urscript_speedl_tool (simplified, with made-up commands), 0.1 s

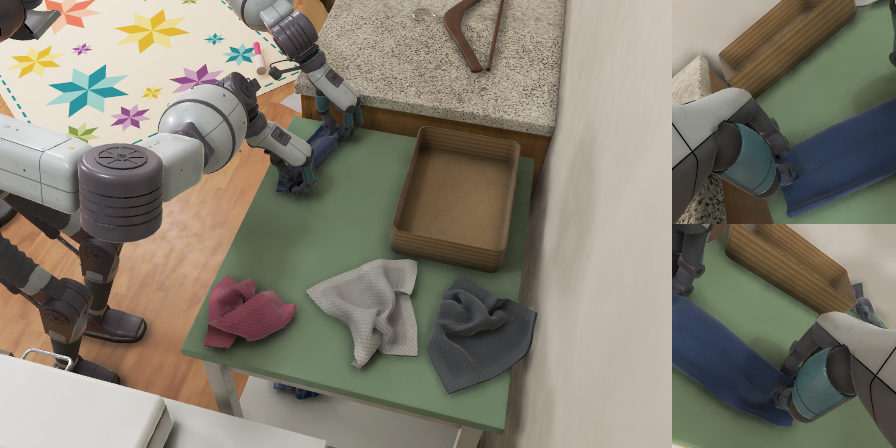R -102 1059 1032, 1 100 0, 93 -1 -37, 0, tips 22 50 151, 30 71 154, 6 70 153. L -2 1059 1205, 0 100 -1, -90 0 43, 0, tips 23 -49 152, 30 -70 154, 6 -69 154. Camera 1079, 0 76 65, 100 1 0

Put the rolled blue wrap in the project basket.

right: speedl(in_tool([-0.001, 0.010, -0.024, 0.00, 0.00, 0.00]), a=5)
right: rq_move(255)
right: set_thumb([0.000, 0.000, 0.000])
right: set_index([-0.005, -0.011, 0.000])
right: set_middle([-0.002, -0.013, 0.000])
left: speedl(in_tool([-0.003, -0.009, -0.024, 0.00, 0.00, 0.00]), a=5)
left: rq_move(255)
left: set_thumb([0.000, 0.000, 0.000])
left: set_index([0.000, 0.000, 0.000])
left: set_middle([0.000, 0.000, 0.000])
